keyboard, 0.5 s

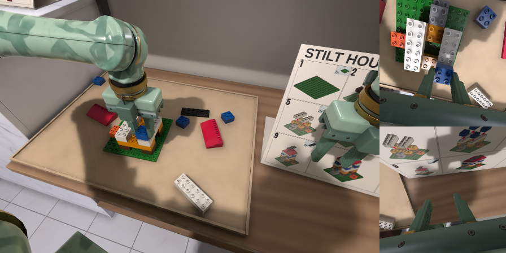R 281 311 196, 0 100 -1, 97 0 -24, 43. L -116 344 295, 0 100 -1, 97 0 -23, 30. Base. Head 27 48. Camera 442, 0 74 67, 100 0 0

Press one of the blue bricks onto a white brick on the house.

L> f15 s1 x29
